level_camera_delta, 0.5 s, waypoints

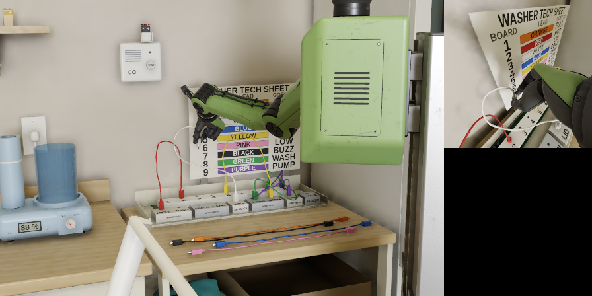R -75 325 1858, -45 80 40, 67 0 75, 3, tips 15 33 124, 16 58 125, 7 44 66, -10 41 59. Base. Camera 542, 0 19 98, 100 1 0

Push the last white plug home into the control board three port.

R501555500499499499497t501505499i500495499m500500500r500501499 B500500500
